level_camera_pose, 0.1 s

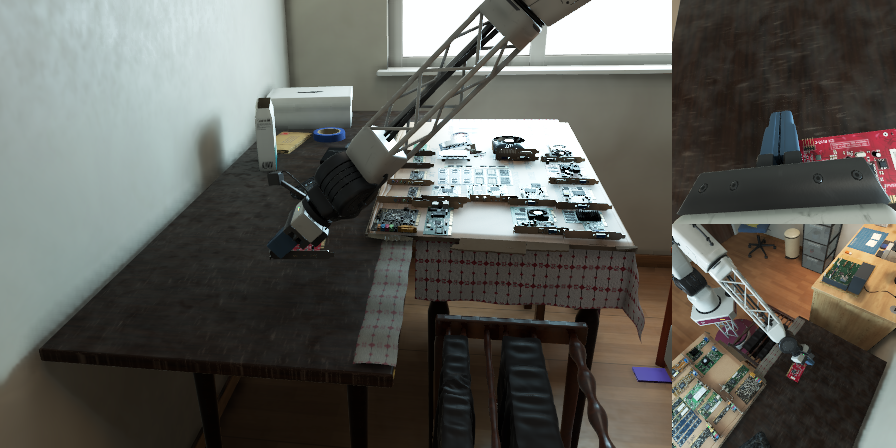R -132 519 1111, -73 68 5, 6 0 100, 0. Camera 595, -2 39 92, 100 4 0
R467630528427568505506500600000

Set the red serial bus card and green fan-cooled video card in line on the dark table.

R455629522427568507509500600000
